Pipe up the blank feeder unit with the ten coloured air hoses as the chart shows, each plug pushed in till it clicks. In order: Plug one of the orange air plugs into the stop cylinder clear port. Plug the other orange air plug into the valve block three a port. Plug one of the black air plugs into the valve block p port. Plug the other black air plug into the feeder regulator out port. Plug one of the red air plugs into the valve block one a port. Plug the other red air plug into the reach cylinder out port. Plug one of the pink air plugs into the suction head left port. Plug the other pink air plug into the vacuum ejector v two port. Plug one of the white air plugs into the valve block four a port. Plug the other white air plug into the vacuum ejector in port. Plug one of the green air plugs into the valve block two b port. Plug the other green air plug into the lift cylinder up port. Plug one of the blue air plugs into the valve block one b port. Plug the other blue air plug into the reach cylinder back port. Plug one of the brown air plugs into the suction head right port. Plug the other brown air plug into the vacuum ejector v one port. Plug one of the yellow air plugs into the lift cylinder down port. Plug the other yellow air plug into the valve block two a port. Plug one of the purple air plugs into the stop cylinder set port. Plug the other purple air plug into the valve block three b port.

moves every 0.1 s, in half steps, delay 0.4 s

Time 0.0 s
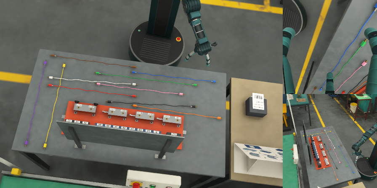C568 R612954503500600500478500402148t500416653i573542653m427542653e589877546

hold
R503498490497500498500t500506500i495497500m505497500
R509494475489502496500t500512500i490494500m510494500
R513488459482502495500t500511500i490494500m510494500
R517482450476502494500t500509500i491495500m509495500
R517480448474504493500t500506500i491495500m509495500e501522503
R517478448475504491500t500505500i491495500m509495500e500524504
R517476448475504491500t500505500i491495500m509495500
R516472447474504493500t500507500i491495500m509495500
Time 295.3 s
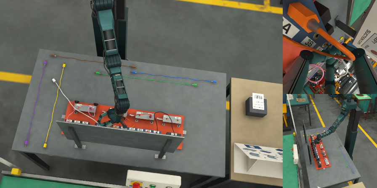C568 R457962384427558464446419477002t500502646i511507652m489506652e474907465

R500506500
hold
hold
R500500500
R500494500
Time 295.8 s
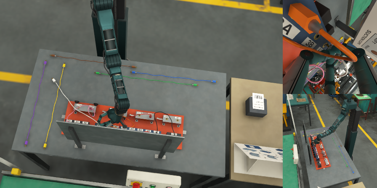C568 R457962384427558463446419478002t500502646i511507652m489506652e474907464

hold
hold
R499498502
hold
hold
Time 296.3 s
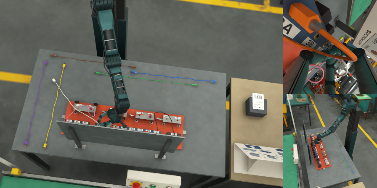C568 R457962384427558464446419477002t500502646i511507652m489506652e474907465

R500498500506502494500
R500496500509502489500
R501494498509502484500
R500496500511502481500
R500496500509504484500
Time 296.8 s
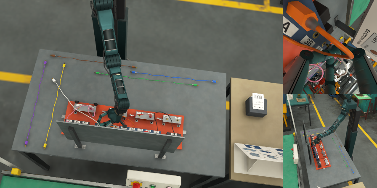C568 R457962384428559464446419477002t500502646i511507652m489506652e474906464

R500498500506502490500
R502500501503500495500
R500500500
R500502500
R500506500
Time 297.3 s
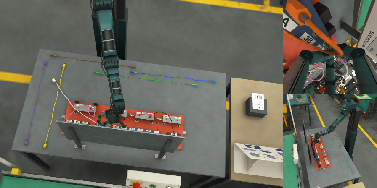C568 R458961384436571471435430472002t500502646i511507652m489506652e471903461

R500506500
R500506500
hold
hold
hold
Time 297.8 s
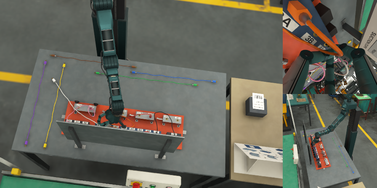C568 R458962384437572472434431471002t500502646i511507652m489506652e471903460

R500504500
R500508500
R500510500
R500512500
hold
hold
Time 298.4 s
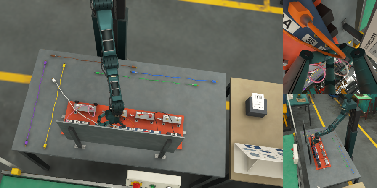C568 R458962384437572471434431472002t500502646i511507652m489506652e471903460

R500502500
R500500500
hold
hold
Rt500508494i474485480m527484479
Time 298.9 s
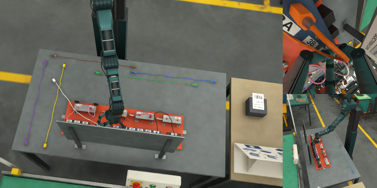C568 R458963384437572471434430472002t500503646i511507652m489506652e471903460

Rt500496500i486492490m515492489
Rt500482505i501500498m499501498
Rt500480506i507504501m493504500
Rt500482506i508504501m492505501
R500498500i507504502m492505502
Rt500493502i503502501m497502501
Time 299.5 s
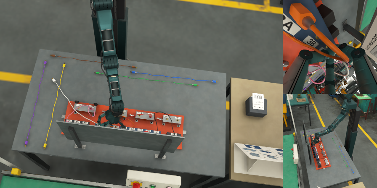C568 R458963384437572472434431471002t500498646i512507651m489506652e471903460

Rt500493502i500500501
R502500501i499499500
R502498501t500493503
R500498500501500494500t500493503
R496498500501498482500m501500500
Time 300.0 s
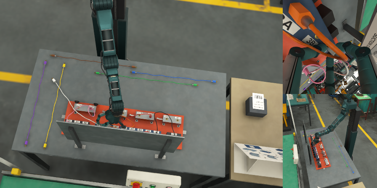C568 R458963384437572471434431472024t500483651i519511653m481511653e471903460

R491498500499496472500t500494502
R489500499500494468500
R488500498499494465500
R488500498499494465500
R489500499499494465500
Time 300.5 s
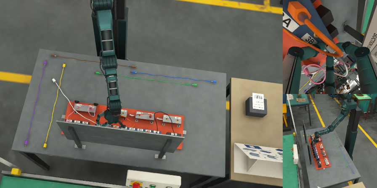C568 R457962384446579471427439471026t500479653i518511653m482511653e467905461

R489500499498494467500t500499501
R490498497497494469500t500500499
R492496498498496474500t500502499
R494496499498498483500t500503499
R497500498499498493500t500503500
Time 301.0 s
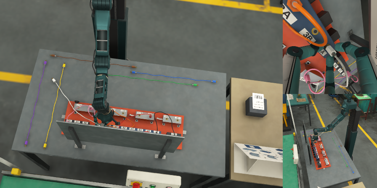C568 R455962383475591467413464467028t500475654i518511653m482510653e457906462

R500502500
hold
Rt500506500i495497500m505497500
hold
Rt500506500i495497500m505497500
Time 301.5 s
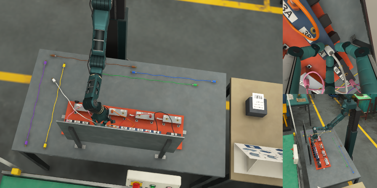C568 R455962383488593466410475465026t500479653i518511653m482510653e452906462

Rt500506499i495497499m505497499
Rt500506500i495497500m505497500
Rt500502499i498499499m502499499
Rt500511494i486492492m513492492
Rt500520488i475486482m525486482
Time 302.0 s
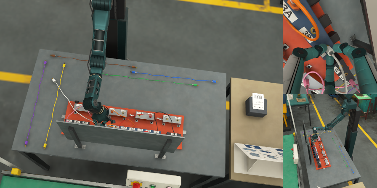C568 R454962383488593466410475465013t500485653i513508653m487508653e452906462

Rt500525483i469482475m531482475
Rt500524484i470483476
R498500499501500498500t500524485m530483476
R499502497504500497500
R499506497
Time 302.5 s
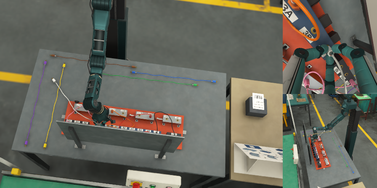C568 R455962383488593466410475465009t500488652i511506652m489507652e453906462

R497510496503500499500
R497516496
R497520496
R497522496
R497526496
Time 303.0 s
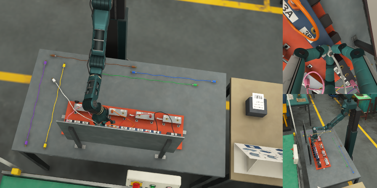C568 R455962383489594468409477464008t500488652i511506652m489506652e452904460

R497526496
hold
R497514496
R497508496
R497502498
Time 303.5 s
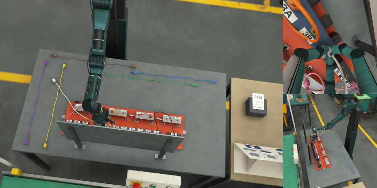C568 R455964383489594468409478464008t500488652i511506652m489506651e452903460

R498496499
R498494499
R498494499
hold
hold
R498500499
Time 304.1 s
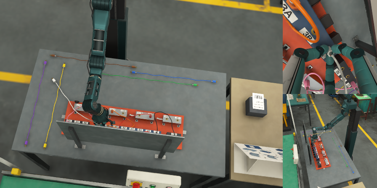C568 R455964383489594469409478464008t500488652i511506652m489506652e452904460

R498506499t500518489i477487484m523487484
Rt500506497i492495496m508495496
Rt500499500i501500500m499500500
R498506499t500499500
Rt500499500i501501500m499501500
Rt500498500i501501500m499501500
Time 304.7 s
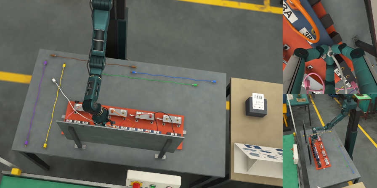C568 R455964383489594468409478464009t500488652i511506652m489506652e452903460

Rt500495500i505503500m495503500
Rt500493500m494503500
Rt500492500m496502500
Rt500493501
Rt500493502
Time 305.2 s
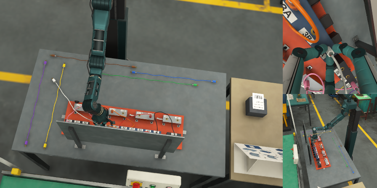C568 R454964383489594468409478464014t500485652i513507652m487508652e452904460

hold
Rt500494503
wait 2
R505486507t500491503i503502500m498501500
R507462516
R509436521t500498500
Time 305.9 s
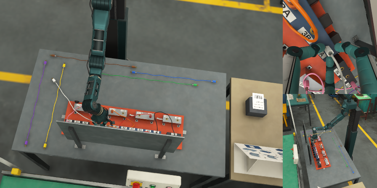C568 R454964383489594468409477464024t500479651i518510652m482510652e452904460

R509420525497500501500t500504499
R509418525486502501500
R507424524474508502500t500503499
R503430524474516502500
R497436526477524503500
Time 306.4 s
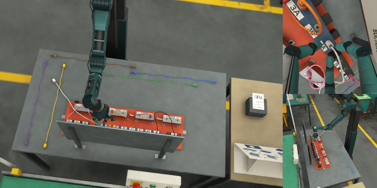C568 R456952387489594467409477464032t500473653i520512652m480511652e453907464

R478458536484532505500
R459482548490534506500
R449500551496536507500
R449512550502538508500
R452516544507538508500
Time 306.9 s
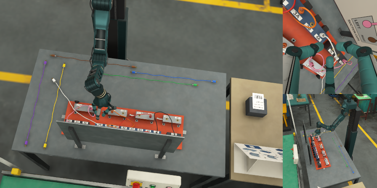C568 R456935393481586452406470482030t500476653i521512652m480511652e454915472

R457516540508536507500
R459516537509536505500
R460516535510536506500
R463516534510536508500
R465516533510536508500
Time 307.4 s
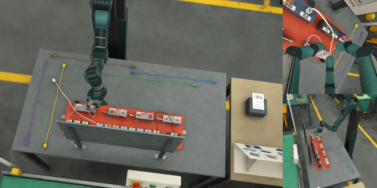C568 R441936407459584463409463517030t500476653i521512652m480512652e454922483

R465514533505536507500
R464514532500536509500
R464514532497536510500
R464514535496536511500
R464516535496536511500
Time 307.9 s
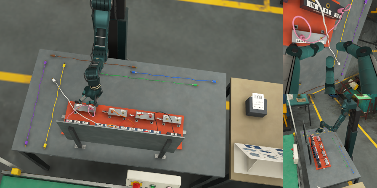C568 R430940417446583486421456543030t500476653i521512652m480512652e454924486

R463516534496536511500
R463516534496536511500
R464514532496536511500
R463514534496536511500
R461514533494534510500
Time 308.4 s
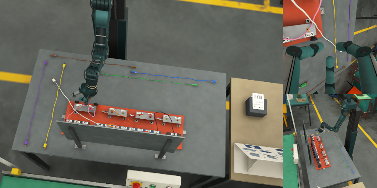C568 R420944427436577503444451567030t500476653i521512652m480512652e455927492

R461516533493534512500
R462516536496536511500
R461518538496536511500
R460518535496536511500
R459522537496536511500
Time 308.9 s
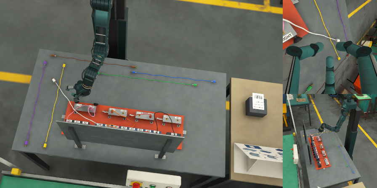C568 R410948436433571522475451583030t500476653i521512652m480512652e454928497

R459524537496534511500
R458532538496534511500
R459540537494536510500
R466552532494536510500
R473562524496534511500
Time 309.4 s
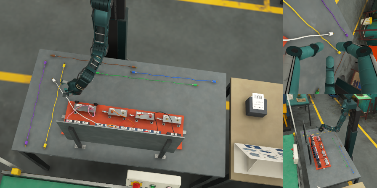C568 R400953446436566539505453588030t500476653i521512652m480512652e453929498

R476568523496528511500
R477568524495524509500
R483556523
R487538516499504502500
R492520510500500500500
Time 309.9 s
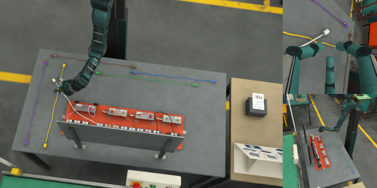C568 R390968455446562557541459582030t500476653i521512652m480512652e450929499

R498506503
hold
hold
R481500510
R462502520
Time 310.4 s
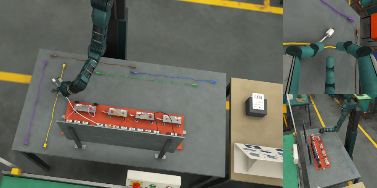C568 R387977459449561560546461579030t500476653i521512652m480512652e449929500

R450506527
R450510527
R461516524
R475518516500500500500
R488518509
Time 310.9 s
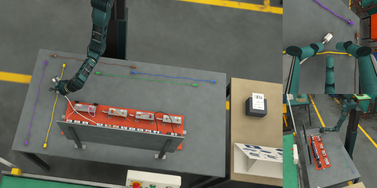C568 R381978463449562560546461580030t500476653i521512652m480512652e447929501

R494514506
R498508503
hold
hold
Rt500502500i498499500m502499500
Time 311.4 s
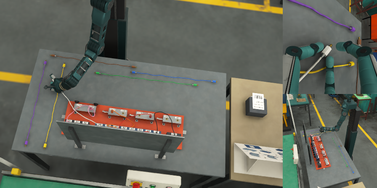C568 R374982467449562560546461579030t500477652i521512652m480511652e446929502

Rt500504500i496498500m504498500
Ri496498500
Rt500504501i496497500m504498501
Rt500504501i496497500m504498501
Rt500504500i496497500m504498500
Rt500500499i495497500m501500500
Rt500499500i495497500m500500499
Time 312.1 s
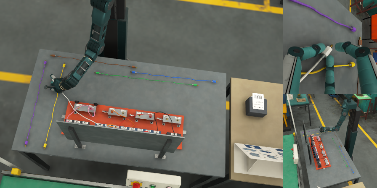C568 R375982467449562560546461579022t500481652i517510653m484510652e446929502

Rt500501500i497498500m502499499
Rt500511496i489494493m514492493
Rt500520490i480488485m524486485
Rt500517491i484491488m521488487
Rt500511494i495497496m515491491
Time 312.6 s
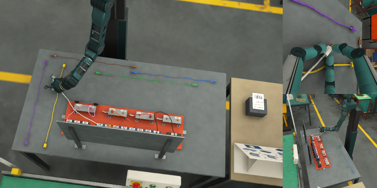C568 R375982467449562560546461579015t500483653i511506653m485509653e446929502

Rt500514493i493496495m518489488
Rt500516491i490494493m521488486
Rt500518490i488493491m524486483
Rt500521488i485491488m527485480
R500500500t500523486i483490485m529483477
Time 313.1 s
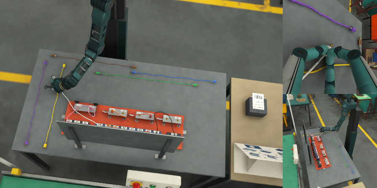C568 R374982467449562560546461579001t500487651i501500646m489506651e446929502

R506488494497498501500t500522486
R513472489492498502500
R521450482485496503500t500521487i484491486
R528434479478494502500
R531420481472494496500t500519489i487492489m527485479
R532414483469496490500t500521487i484491486m529483476
R535416487468494487500
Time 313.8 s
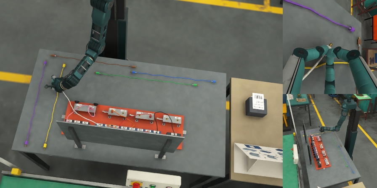C568 R377976465447565555545466583000t500488651i499500645m489506652e448930505

R539422487469492485500
R551434490471490482500
R564446488472490480500
R572462485474488476500
R575476484475486475500
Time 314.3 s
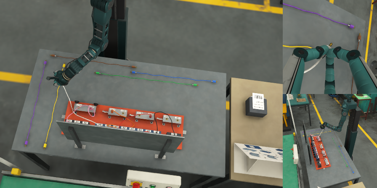C568 R385957460450580534539486591000t500488651i499500645m489506652e451931510

R573484479478486474500
R573488472479484472500
R565490461479484472500
R555492450479486472500
R544492437479486472500t500518489i487492489m527485479
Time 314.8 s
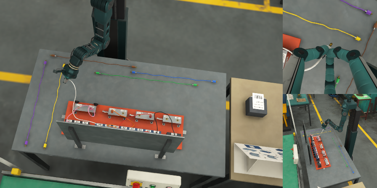C568 R406946455467594504525504597000t500488651i499500645m489506652e454932515

R536492431478486469500t500519488i485492487m529484477
R528490424478488469500t500521487i484491486m530484475
R521492420480488470500
R516492417480488470500
R513492416478488469500
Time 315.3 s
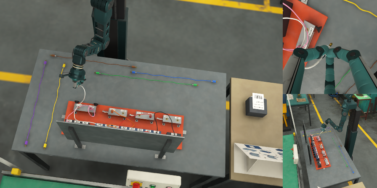C568 R420944442489598485515517597000t500488651i499500645m489506652e453932513

R510492412480488470500
R509494409481488469500
R510498405483488468500
R507508401487490465500
R505528404493492467500
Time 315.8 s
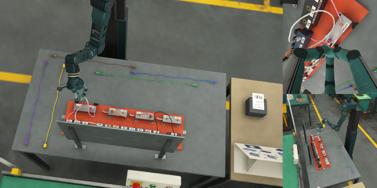C568 R426941417522592466511532594000t500488651i499500645m489506652e445929501

R503548417500494468500
R501564441506496473500
R496570466511498481500
R497562485511500488500
R498544495510502494500
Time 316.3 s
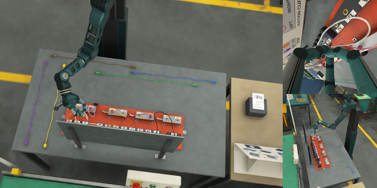C568 R429945392552577463513536592000t500488651i499500645m489506652e435920485

R500524500505502498500t500520488m530484475
Rt500517491i489494492m523487483
R500502500t500515492i491495494m521488486
hold
Ri491495493m522487485
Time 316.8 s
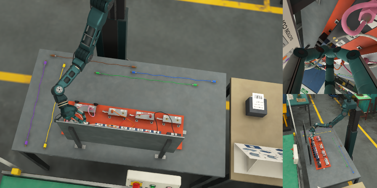C568 R429958387561574470516526595000t500488651i499500645m489506652e431914478

hold
R497504501503500502500
R497506501504500505500
R497508501
R500510500
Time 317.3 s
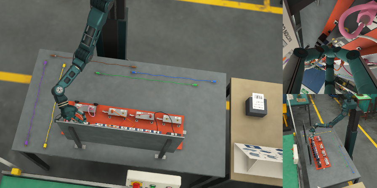C568 R429959387560574470516526595000t500488651i500500646m489506652e431914478

R500508500
R500508500
R500508500
hold
R500504500
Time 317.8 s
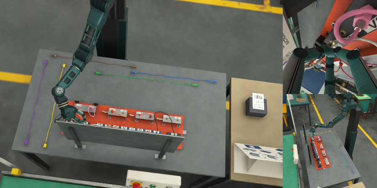C568 R428961388559575471516525596000t500488651i500500646m489506652e431913477

Rt500517491i489494492m523487484
hold
Rt500515492i492495494m521488486
Rt500512494i495497496m518490489
Rt500515492i492495494m521488486
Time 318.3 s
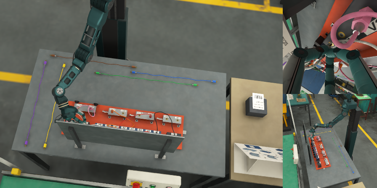C568 R429962388559575471516525596000t500488651i499500646m489506652e431913477

Rt500510495i497498498m515491491
R500504500
R500508500
R500510500t500512495i495497497m517490490
R501512498t500514493i493496495m520489487
Rt500517491i490494492m523487484
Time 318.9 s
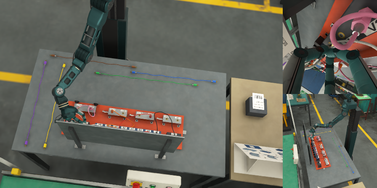C568 R429962388559575471516525596000t500488651i500500646m489506652e431913477

Rt500519489i487493490m525485482
R500502500t500520488i486492488m527484480
R500500500t500522487i484491487m529483478
R500498500i485491487
Rt500521487m528484478
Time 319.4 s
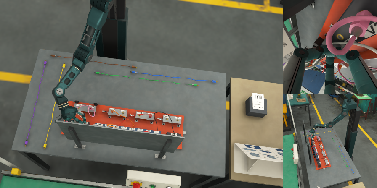C568 R428963387559575471516525596000t500488652i499500646m489506652e431913477

Rt500516492i491495493m522487485
Rt500514493i493496495m520489487
hold
Rt500509495i499499498m514492491
Rt500499498i510506503m502499496
Rt500492500i518510505m494504499
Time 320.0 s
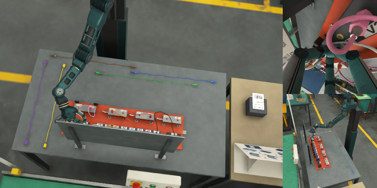C568 R428963388559576471516525596000t500488652i499499646m489506653e431913477

Rt500491501i517510506m492504500
Rt500492502m492505502
Rt500497501i506503502m496502501
Ri505503502
Ri506503502
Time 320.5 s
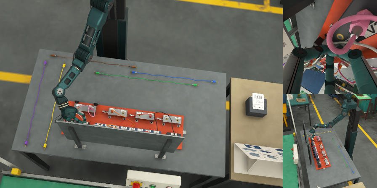C568 R428963388559576471516525596012t500484651i510506650m487507651e431913477

R500500500
R500498500502500501500i507504502
R503498499504500509500
R508498498506502517500
R512498495510504524500
R513498493510506526500
